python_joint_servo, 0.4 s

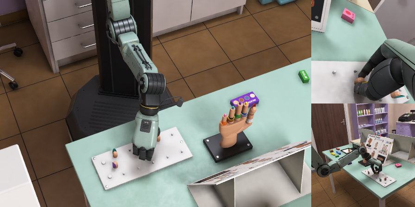R joints -28 14 94 -20 -76 32, 618 232 33, 0 0 -100, 100 -8 0, 4, tips 19 38 149, 21 70 151, 8 53 89, -13 49 79. Torso joints 669. Base. Camera 1562 367 1562, -60 -8 -79, -14 99 1
arm.servo_j([-0.492, 0.239, 1.632, -0.343, -1.324, 0.566])
arm.gripper.move(0.004)
arm.move_thumb(0.019, 0.038, 0.149)
arm.move_index(0.021, 0.070, 0.151)
arm.move_middle(0.008, 0.053, 0.089)
arm.move_ring(-0.013, 0.049, 0.079)
torso.move(0.669)
base.move(0.000, 0.000, 0.000)

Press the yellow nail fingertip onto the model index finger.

arm.servo_j([-0.505, 0.249, 1.633, -0.375, -1.357, 0.622])
arm.gripper.move(0.000)
arm.move_thumb(0.020, 0.052, 0.144)
arm.move_index(0.023, 0.057, 0.145)
arm.move_middle(0.008, 0.053, 0.082)
arm.move_ring(-0.013, 0.049, 0.073)
